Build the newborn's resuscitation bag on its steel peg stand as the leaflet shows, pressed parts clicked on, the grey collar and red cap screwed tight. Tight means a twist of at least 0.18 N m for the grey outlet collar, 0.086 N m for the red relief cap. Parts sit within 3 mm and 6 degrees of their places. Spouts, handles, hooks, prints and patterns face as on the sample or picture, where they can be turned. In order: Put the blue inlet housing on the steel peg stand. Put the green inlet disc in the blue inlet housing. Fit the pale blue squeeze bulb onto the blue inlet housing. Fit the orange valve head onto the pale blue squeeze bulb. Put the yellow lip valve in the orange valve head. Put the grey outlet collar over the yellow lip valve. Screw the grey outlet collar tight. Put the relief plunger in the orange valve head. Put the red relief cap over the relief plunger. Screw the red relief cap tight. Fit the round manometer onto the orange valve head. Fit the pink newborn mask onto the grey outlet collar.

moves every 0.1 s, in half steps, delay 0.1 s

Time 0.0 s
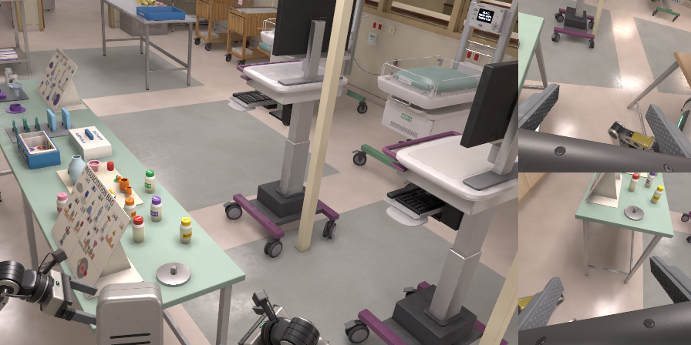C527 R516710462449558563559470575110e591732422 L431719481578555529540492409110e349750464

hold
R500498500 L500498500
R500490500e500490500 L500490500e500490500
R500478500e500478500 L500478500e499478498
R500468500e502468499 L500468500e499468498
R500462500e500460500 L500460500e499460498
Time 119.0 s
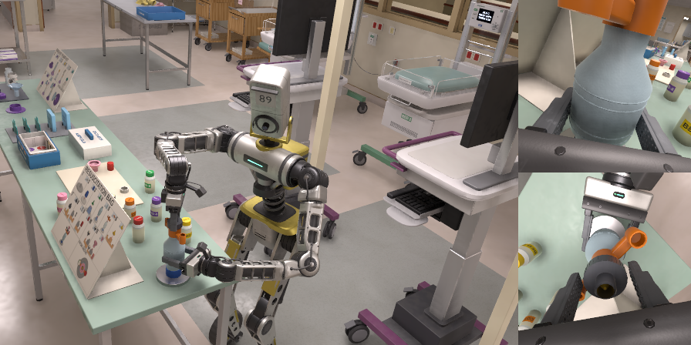C527 R459734596500600500520500402059e440696664 L455765598411509544544500590070e571766599

R500500500500396500500
R500500500500404500500
R500500500500442500500
R500500500500480500500
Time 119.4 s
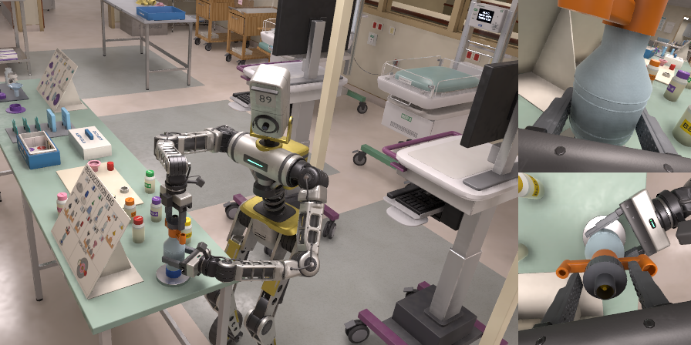C527 R459734596500600500581500441059e440697664 L455765598411509544544500590070e571766599

hold
hold
R500500500500502500460
R500500500500500500460
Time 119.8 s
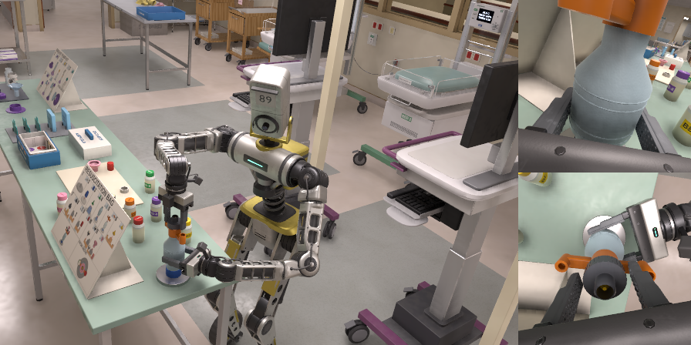C527 R459734596500600500582500443059e440697664 L455765598411509544544500590070e571766599

R500500500500500500460
R500500500501500502490
R500500500500500500490
R500500500500500500490
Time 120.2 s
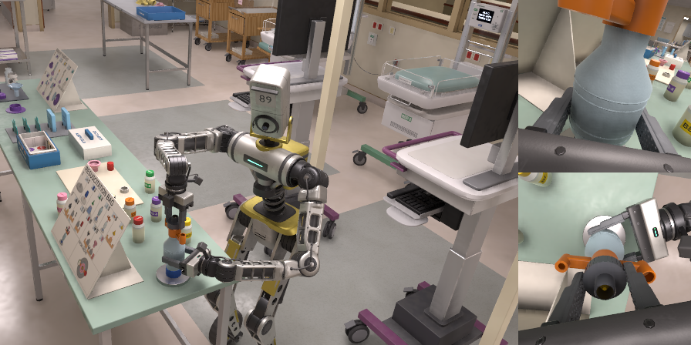C527 R459734596500600500582500443048e440697664 L455765598410508544544500590070e571766600

hold
hold
hold
hold
R500500500500544500500
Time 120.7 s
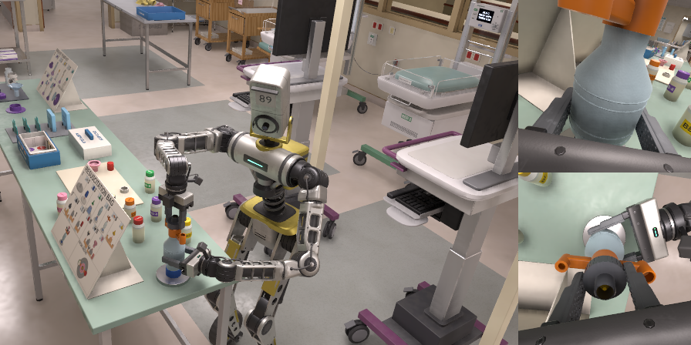C527 R459734596500600500582500443048e440697664 L455765598411509544544500590070e571766600

R500500500500588500500
R500500500500602500500
R500500500500602500500
R498500501500602500500
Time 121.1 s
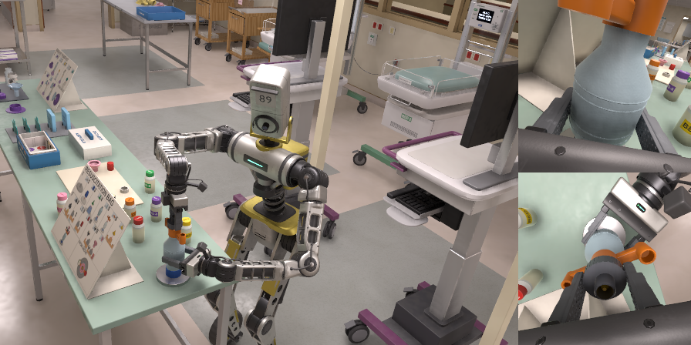C527 R459734596500600500524500403048e440696664 L455765598411509544544500590070e571766599

R498500501500602500500
R500500500502604499500
R500500500502604499500
R501500502500602500500
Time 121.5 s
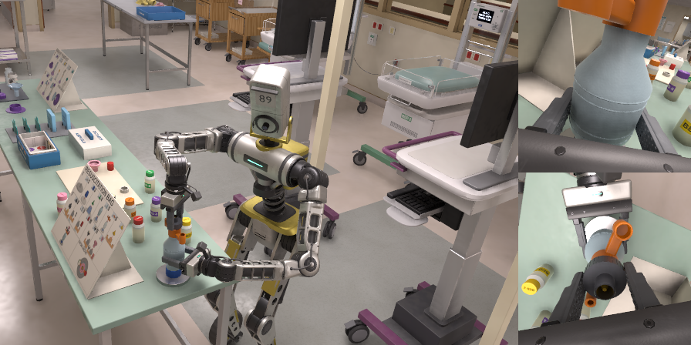C527 R459735596500600500448500414048e440696664 L455765598411509544544500590070e571766599

R501500502500602500500
R501500502502604499500
R500500500502604499500
R501500502502602499500
